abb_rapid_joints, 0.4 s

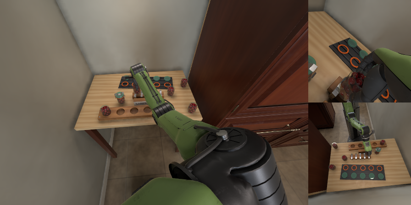R joints 44 12 64 -72 15, 700 -293 133, 0 0 -100, 94 -35 -1, 49, tips 15 14 125, 24 79 126, 6 79 125, -10 43 56. Torso joints 808. Base. Camera 113 -44 698, 52 -36 -77, -57 -82 0
MoveAbsJ [43.6,12.0,63.6,-72.0,14.7], vmax, fine, tool0;
g_MoveTo 49.4;
Set_thumb [15.1,14.3,124.6];
Set_index [24.0,78.5,125.7];
Set_middle [6.3,78.9,125.3];
Set_ring [-9.9,42.8,55.9];
Set_torso [808.1];
Set_base [0.0,0.0,0.0];

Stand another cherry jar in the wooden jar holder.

MoveAbsJ [44.0,11.9,67.3,-76.0,14.4], vmax, fine, tool0;
g_MoveTo 34.1;
Set_thumb [16.1,30.5,122.4];
Set_index [23.1,70.5,124.7];
Set_middle [6.3,69.9,123.3];
Set_ring [-9.8,42.4,56.1];
Set_base [-0.1,0.0,0.0];
